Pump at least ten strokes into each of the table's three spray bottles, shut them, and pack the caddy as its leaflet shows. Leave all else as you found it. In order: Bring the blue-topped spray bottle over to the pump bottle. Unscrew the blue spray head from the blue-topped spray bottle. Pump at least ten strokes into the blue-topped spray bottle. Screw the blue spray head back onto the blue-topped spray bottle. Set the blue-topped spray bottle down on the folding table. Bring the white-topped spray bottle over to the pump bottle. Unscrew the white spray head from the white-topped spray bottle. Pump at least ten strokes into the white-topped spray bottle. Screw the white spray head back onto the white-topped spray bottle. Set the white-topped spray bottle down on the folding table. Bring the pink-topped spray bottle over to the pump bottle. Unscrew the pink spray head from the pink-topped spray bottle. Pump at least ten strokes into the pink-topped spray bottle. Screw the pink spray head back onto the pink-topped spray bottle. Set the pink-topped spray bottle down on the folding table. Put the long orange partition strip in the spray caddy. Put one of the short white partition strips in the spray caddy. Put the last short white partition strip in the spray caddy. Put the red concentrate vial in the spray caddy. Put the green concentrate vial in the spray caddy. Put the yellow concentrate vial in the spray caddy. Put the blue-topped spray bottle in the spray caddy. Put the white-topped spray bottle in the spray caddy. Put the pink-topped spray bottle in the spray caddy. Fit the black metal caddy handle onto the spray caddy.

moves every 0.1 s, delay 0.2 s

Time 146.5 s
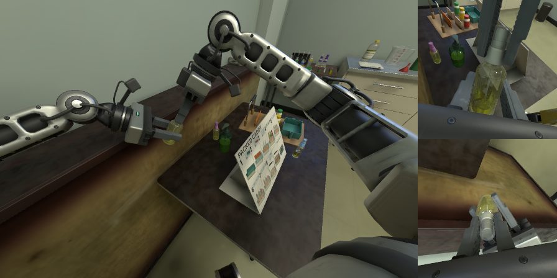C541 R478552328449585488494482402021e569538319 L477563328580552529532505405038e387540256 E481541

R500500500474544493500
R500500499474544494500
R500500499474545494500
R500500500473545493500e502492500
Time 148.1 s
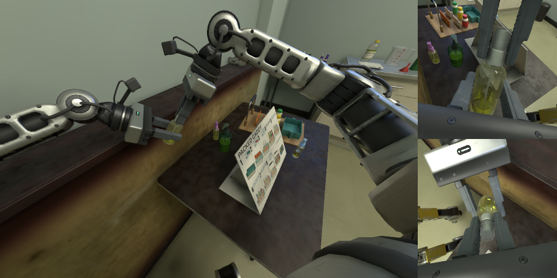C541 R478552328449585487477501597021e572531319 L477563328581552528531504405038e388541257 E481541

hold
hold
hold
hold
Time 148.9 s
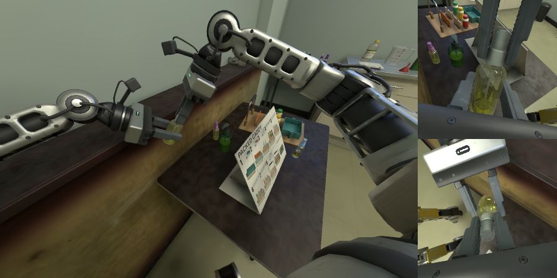C541 R478552328449585487477501597021e572531319 L477563328581552528531504405038e388541256 E481541

hold
L500500499
hold
hold
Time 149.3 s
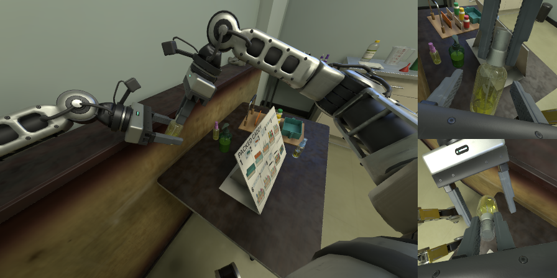C541 R478553328450585487478502598021e572531319 L477563328580552529532504405075e388541256 E481541

hold
hold
hold
hold
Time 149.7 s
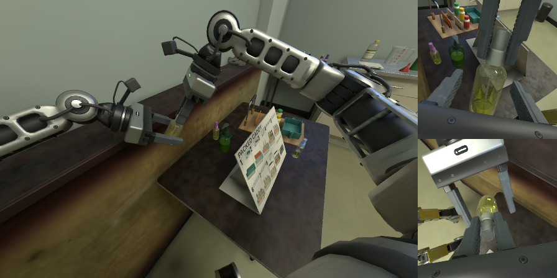C541 R478553328450585487478502598021e571531319 L477563328580552529532505405075e387540256 E481541

hold
hold
hold
hold
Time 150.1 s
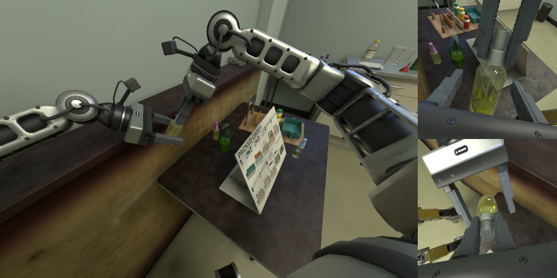C541 R478552328450585487478502598021e571531319 L477563328580552529532505405075e387540256 E481541

hold
hold
hold
hold
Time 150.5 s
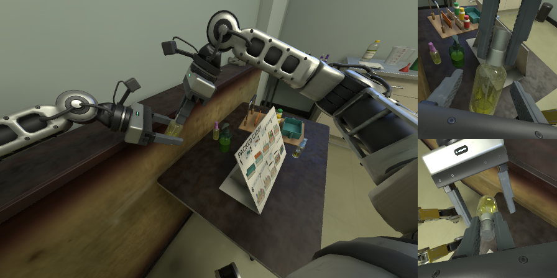C541 R478552328450585487478502598021e571531319 L477563328580552529532505405075e387540256 E481541

hold
hold
hold
hold
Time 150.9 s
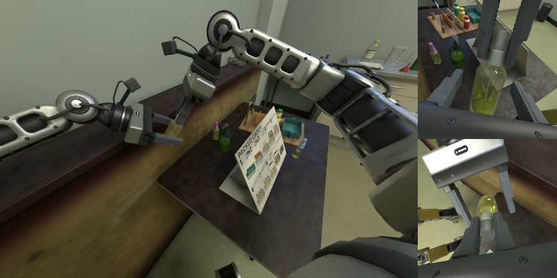C541 R478553328450585487478502598021e571531319 L477563328580552529532505405075e387540256 E481541

hold
hold
hold
hold
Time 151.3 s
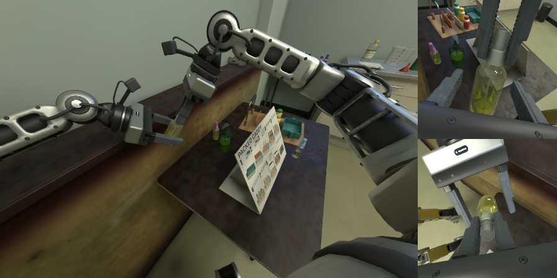C541 R478553328450585487478502598021e571531319 L477563328580552529532505405075e387540256 E481541

L492495498
L484490495
L477485491
R501499500 L474483490
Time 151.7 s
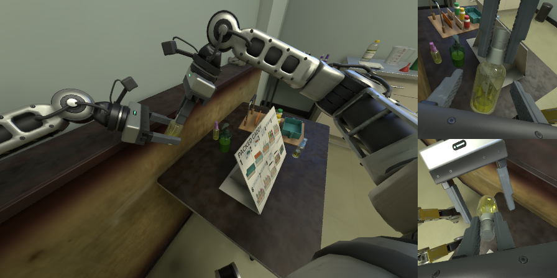C541 R478553328449585487478502598021e571531319 L474562328580552529532505405075e387540255 E481541

R508492501501499499500 L476484491
R517484503502498498500 L482489493
R532485505503498497500 L491494497
R545491507503497495500
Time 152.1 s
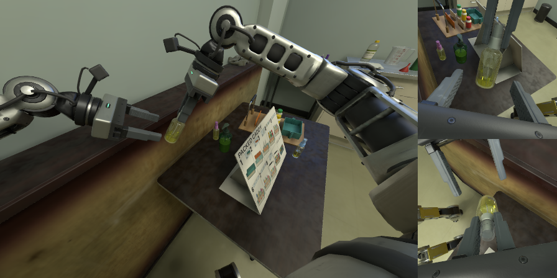C541 R481550328451586487477501597021e572530319 L464555324580552530532505405075e382538248 E481541

R552496508502497495500
R552499507502497495500 L500500500
R552501507503497495500
R552501507503496495500
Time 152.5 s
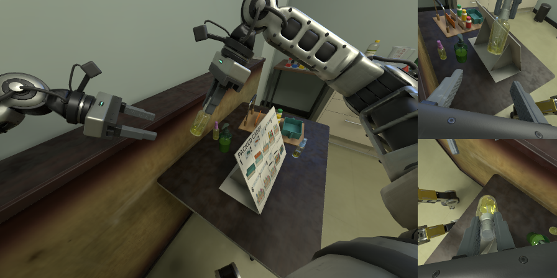C541 R500547332456589489473499596021e583528314 L463554323580552529532505405075e381538247 E481541

R552501508502496495500
R552501508502497495500
R551501508502497495500
R551500508502497495500
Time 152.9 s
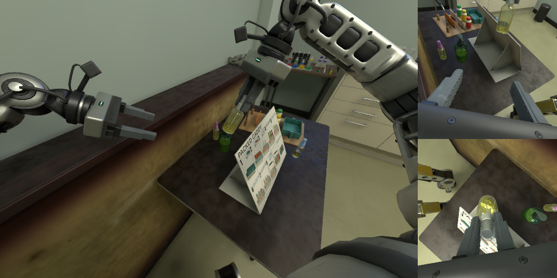C541 R523547335463593491468497595021e596529306 L463554323580552529532505405075e381538247 E481541

R552500508502497495500
R552501508502497495500
R552501508502497495500
R552501508502497495500
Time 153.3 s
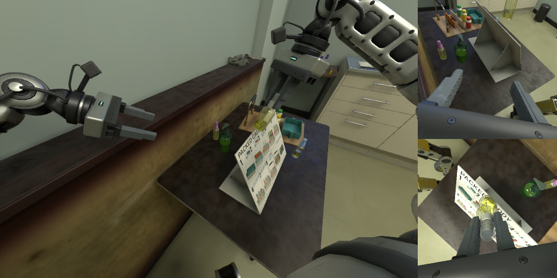C541 R546547339470595492463496593021e606529298 L463554323580552529532505405075e381538247 E481541

R551502508503497495500
R550506507503496495500
R545518507502496495500
R539530506502496494500
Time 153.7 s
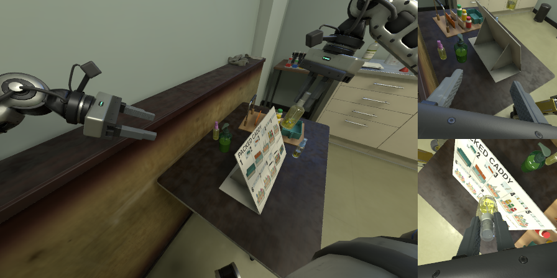C541 R569548342477597495458495591021e612529290 L463554323580552529532505405075e381538247 E481541

R530540504502496494500
R522546503502497495500
R518548503502497495500
R518548503502497495500
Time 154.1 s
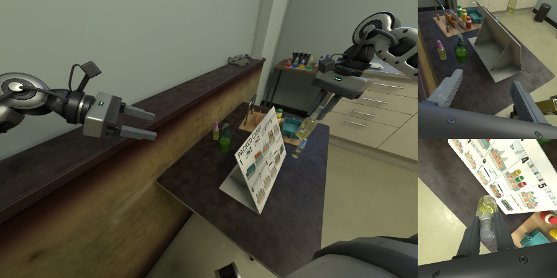C541 R585563344485599496453497588021e616530283 L463554323580552529532505405075e381538247 E481541

R518548503502497495500
R518548503502496495500
R517547503502496495500
R517546503502497496500
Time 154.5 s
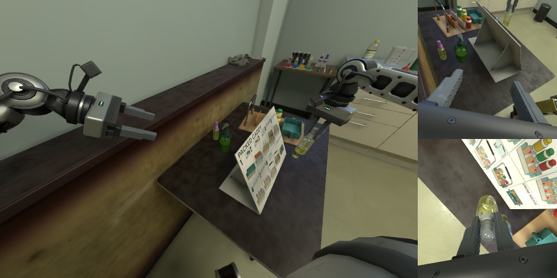C541 R593584346493600498448498585021e619531278 L463554323580552529532505405075e381538247 E481541

R513539502501498497500
R509530501501499497500
R504521501501499498500
R501515500
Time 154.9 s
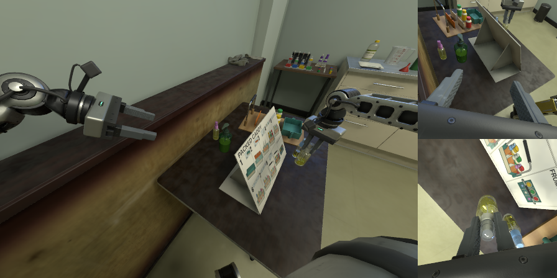C541 R599603347499600500444500583021e618533279 L463554323580552529532505405075e381538247 E481541

R500513500
R500512500
R500507500
R500502500
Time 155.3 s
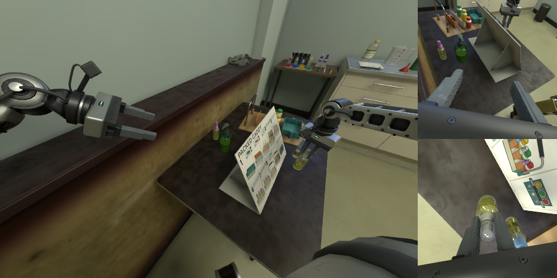C541 R600610347500600500444500583021e618534280 L463554323580552529532505405075e381538247 E481541

hold
hold
hold
R500501500500500500529
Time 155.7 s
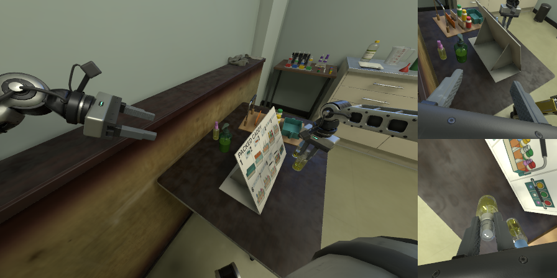C541 R600611347500600500444500583021e618535280 L463554323580552529532505405075e381538247 E481541

hold
hold
hold
hold
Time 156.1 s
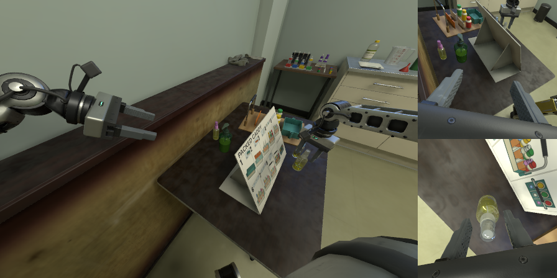C541 R600611347500600500444500583050e618535280 L463554323580552529532505405075e381538247 E481541

hold
hold
hold
hold
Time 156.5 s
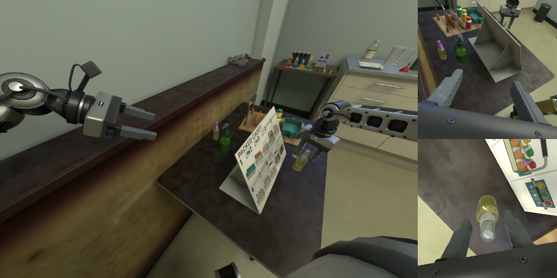C541 R600611347500600500444500583050e618535280 L463554323580552529532505405075e381538247 E481541

hold
hold
hold
hold
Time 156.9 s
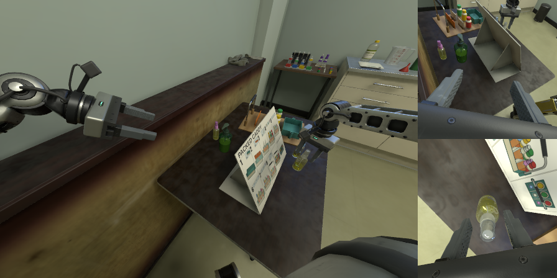C541 R600611347500600500444500583050e618535280 L463554323580552529532505405075e381538247 E481541

hold
hold
hold
hold
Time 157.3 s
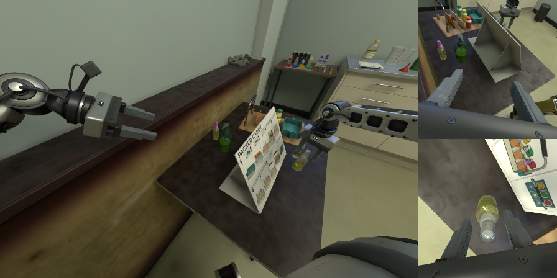C541 R600611347500600500444500583050e618535280 L463554323580552529532505405075e381538247 E481541

hold
hold
hold
R500489500500500500494
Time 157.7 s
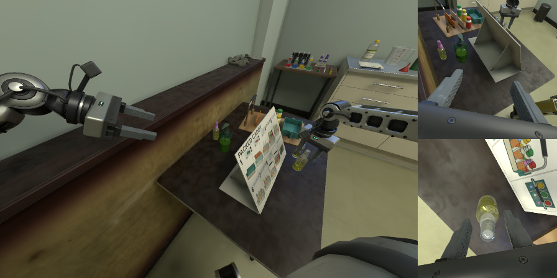C541 R600611347500600500444500583050e618535280 L463554323580552529532505405075e381538247 E481541

R499476501
R495463502501497500500
R491456504502493500500
R488453507503491500500
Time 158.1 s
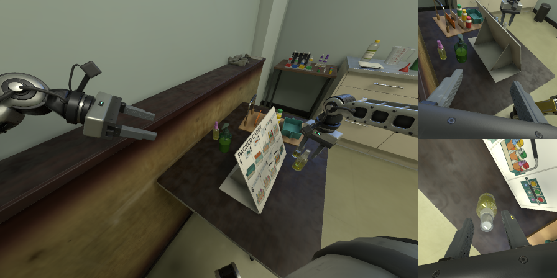C541 R599604347500600501443499582044e618534279 L463554323580552529532505405075e381538247 E481541

R486454508503490500500
R485454508503489500500
R483455509503489500500e495497511
R478459511503489500500e492496516 Le499498500
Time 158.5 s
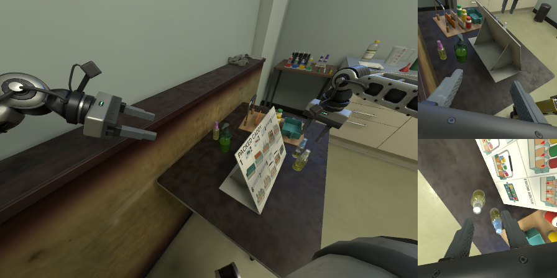C541 R594583350500600505432496573044e618532279 L463554323580552529532505405075e381538247 E481541

R471465515504488500500e488498523
R464477519504488499500e484501527
R459489521503489499500e481501530
R456496522503490499500e478501530
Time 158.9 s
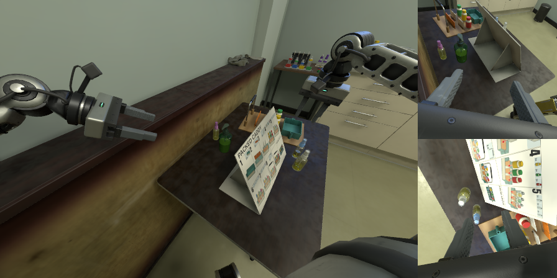C541 R583567356498599511420492560044e615531286 L463555323580552529532505405075e381538247 E481541

R455499522504490499500e477500528
R455500522504490499500
R456500523504490499500
R456500523504489499500
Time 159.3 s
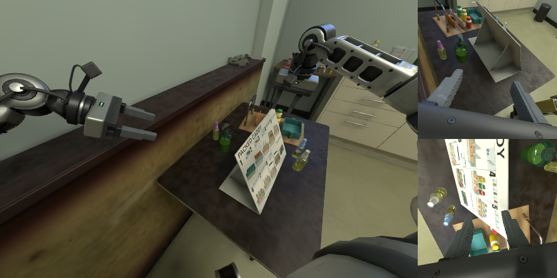C541 R563565365498599515412491546044e605531298 L463554323580552529532505405075e381538247 E481541

R455500522504489498500 L500500500
R455500522504490498500
R455500522504490498500
R456500522504490498500
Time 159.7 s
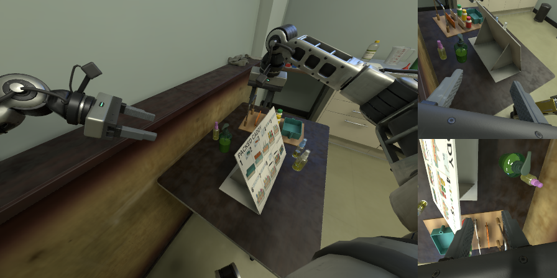C541 R544565375498598520405492530044e591532310 L463554323580552529532505405075e381538247 E481541

R457502522505490498500
R459512521505489498500
R463523519505488498500
R471534515505489497500
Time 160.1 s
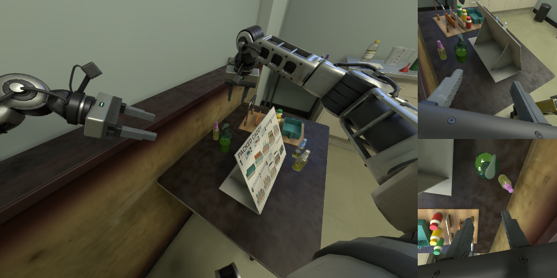C541 R524566385497597526401493514044e575531318 L463554323580552529532505405075e381538247 E481541

R479542511504490497500
R484546509504490497500
R487546509504491498500
R491538508503494499500
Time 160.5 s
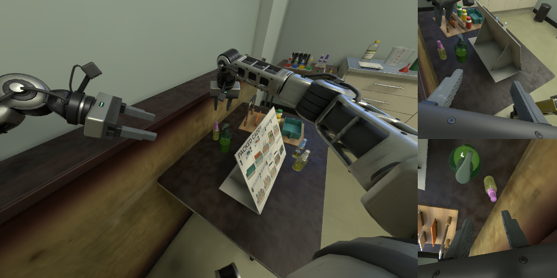C541 R512581391497595531400498498044e563536321 L463554323580552529532505405075e381538247 E481541

R496528507502497499500
R499515504
R500505501
hold
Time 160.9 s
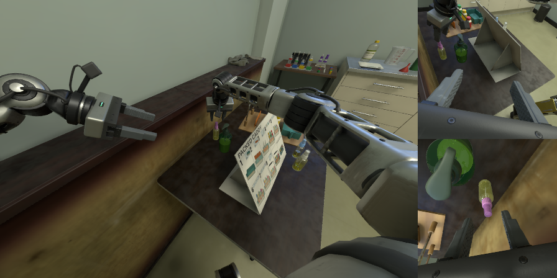C541 R509596394497594534401500489044e558543321 L463554323580552529532505405075e381538247 E481541

hold
hold
R500500500
hold
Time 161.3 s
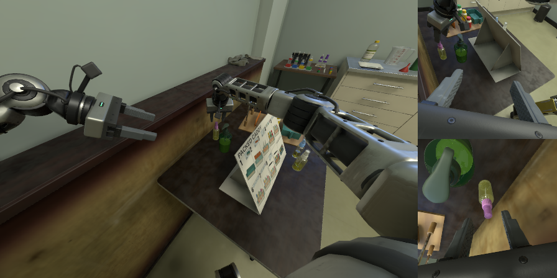C541 R509597394496594535401500490044e558543321 L463554323580552529532505405075e381538247 E481541

hold
hold
hold
hold
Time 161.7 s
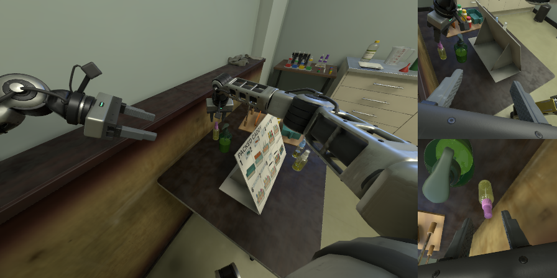C541 R509597394496594535401500490044e558543321 L463554323580552529532505405075e381538247 E481541

hold
hold
hold
hold
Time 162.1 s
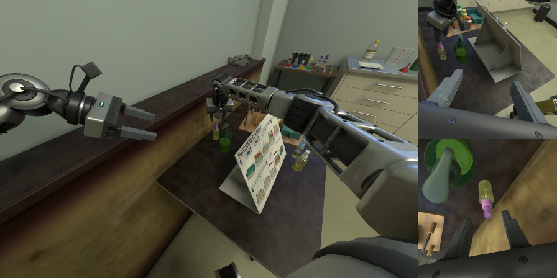C541 R509597394496594535401500490044e558543321 L463554323580552529532505405075e381538247 E481541

hold
hold
hold
hold
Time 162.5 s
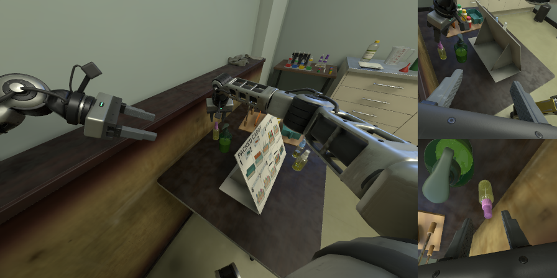C541 R509597394496594535401500490044e558543321 L463554323580552529532505405075e381538247 E481541

hold
hold
hold
hold
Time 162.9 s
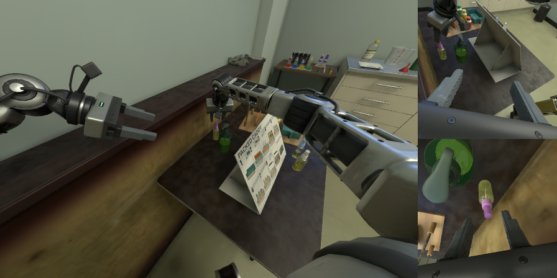C541 R509597394496594535401500490044e558543321 L463554323580552529532505405075e381538247 E481541

hold
hold
hold
hold
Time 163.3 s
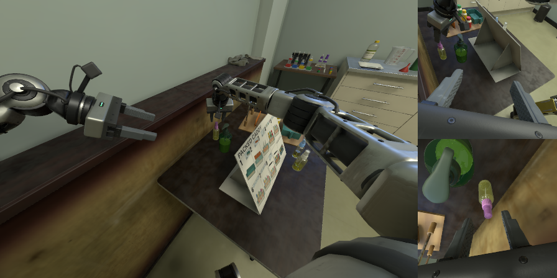C541 R509597394496594535401500490044e558543321 L463554323580552529532505405075e381538247 E481541

hold
hold
hold
hold
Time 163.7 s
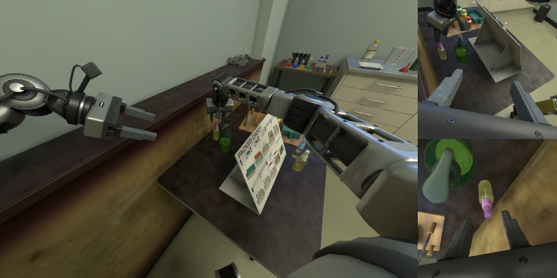C541 R509597394496594535401500490044e558543321 L463554323580552529532505405075e381538247 E481541

hold
hold
hold
hold
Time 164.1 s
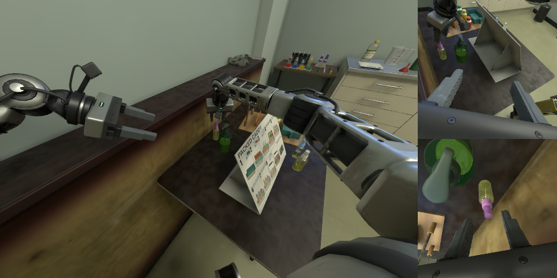C541 R509597394496594535401500490044e558543321 L463554323580552529532505405075e381538247 E481541

hold
hold
hold
hold
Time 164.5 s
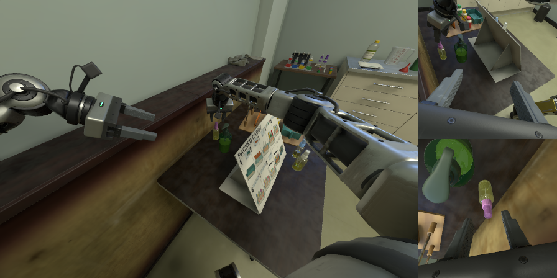C541 R509597394496594535401500490044e558543321 L463554323580552529532505405075e381538247 E481541

hold
hold
hold
hold
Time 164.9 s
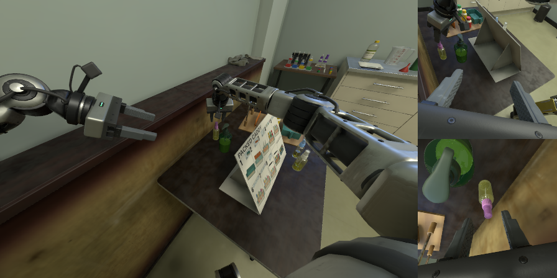C541 R509597394496594535401500490044e558543321 L463554323580552529532505405075e381538247 E481541

hold
hold
hold
hold
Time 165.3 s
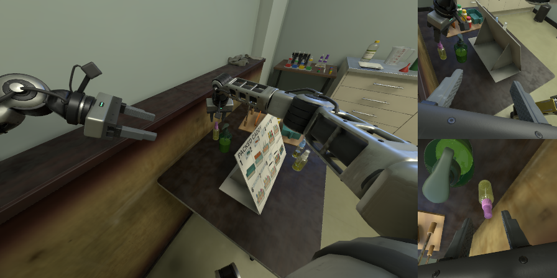C541 R509597394496594535401500490044e558543321 L463554323580552529532505405075e381538247 E481541

hold
hold
hold
hold
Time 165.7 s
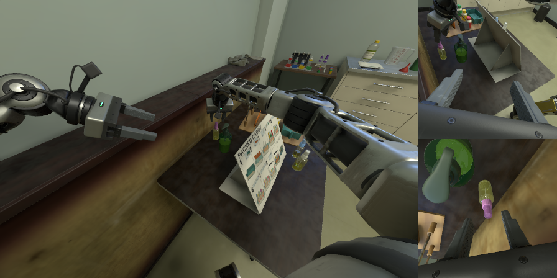C541 R509597394496594535401500490044e558543321 L463554323580552529532505405075e381538247 E481541

hold
hold
hold
R500510504
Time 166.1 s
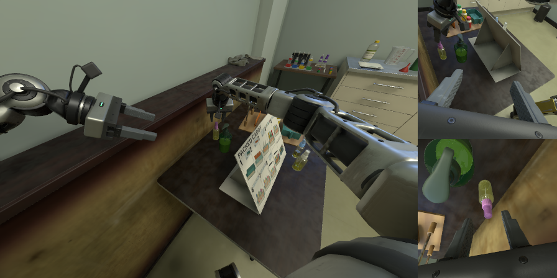C541 R509597394496594535401500490044e558543321 L463554323580552529532505405075e381538247 E481541

R500520507
R499523508
R499521508
R499520507
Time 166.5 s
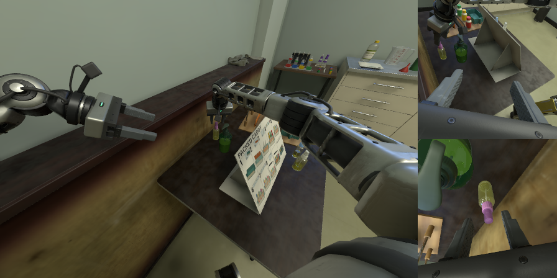C541 R509602396496594534401500490044e555545321 L463554323580552529532505405075e381538247 E481541

R499519507
R500512504
R500503501500500500500
hold
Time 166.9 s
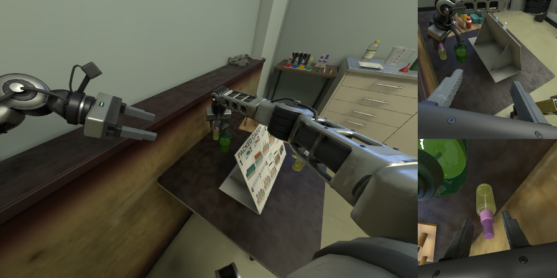C541 R508611399496594534401500490044e548548320 L463554323580552529532505405075e381538247 E481541

hold
hold
hold
hold
